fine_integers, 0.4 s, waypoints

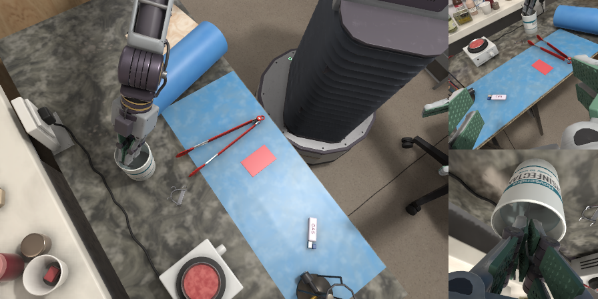R 652 -616 126, 47 -15 -87, 29 96 -1, 3. L 549 6 287, 23 -83 -50, -95 -30 6, 112. Camera 859 -395 847, -34 0 -94, -19 98 7
65185,-61574,12606,3855,25998,-1123,287,54853,592,28702,18664,-13160,10119,11200

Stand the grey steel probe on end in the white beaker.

65261,-61544,12194,3850,26097,-975,0,54866,594,28802,18650,-13157,10133,11200
